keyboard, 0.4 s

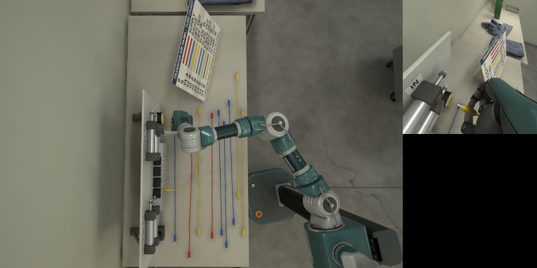R -121 1016 111, -36 91 -18, 3 20 98, 0, tips 18 35 107, 19 56 109, 7 45 63, -10 42 57, -20 38 54. Camera 1320, 0 100 7, 100 0 0

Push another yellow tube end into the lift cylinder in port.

> a1 r5 s2
